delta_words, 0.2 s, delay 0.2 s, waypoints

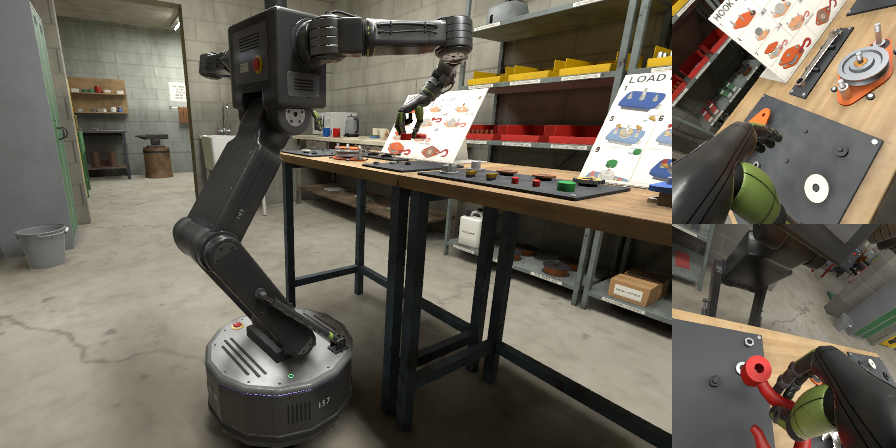R 252 33 1298, -1 100 -1, -100 -1 3, 11, tips 15 34 124, 23 58 126, 6 61 124, -10 43 56, -22 42 51. L -136 19 1704, -2 100 -1, -100 -2 -9, 96, tips 15 16 121, 21 -109 122, 4 -110 124, -13 -110 120, -29 -107 100. Base. Camera 996, 0 26 96, 100 -1 0

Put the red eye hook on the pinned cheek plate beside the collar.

R left 15 up 2 away 14 cw 17 close 11t506537481i497480491m500487494r500499500l500500500 L up 1 away 1 tipaway 0t500500500m500500500r500500500 B500500500
